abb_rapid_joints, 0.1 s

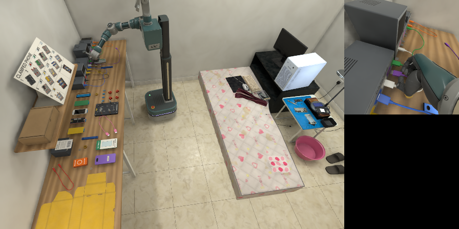R joints 80 20 -110 64 -125 86 -14, 680 -186 28, 44 -3 -90, -20 -98 -6, 4, tips 17 33 107, 18 59 109, 6 45 63, -11 43 56, -22 42 51. Torso joints 702. Base. Camera 262 1647 1305, -15 -58 -80, -97 26 -1
MoveAbsJ [80.1,20.1,-110.1,64.1,-125.4,85.8,-13.8], vmax, fine, tool0;
g_MoveTo 3.8;
Set_thumb [16.9,33.1,106.9];
Set_index [18.4,59.1,108.8];
Set_middle [6.5,44.8,62.5];
Set_ring [-10.5,43.1,55.6];
Set_little [-22.1,41.9,50.8];
Set_torso [702.3];
Set_base [0.0,0.0,0.0];

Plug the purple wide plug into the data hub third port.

MoveAbsJ [80.0,19.4,-110.1,62.9,-124.9,86.6,-14.1], vmax, fine, tool0;
g_MoveTo 0.0;
Set_thumb [19.5,50.5,97.5];
Set_index [21.4,43.4,98.8];
Set_middle [6.5,44.8,62.4];
Set_ring [-10.3,42.9,55.6];
Set_little [-21.6,41.6,51.3];
Set_base [0.2,0.0,0.0];
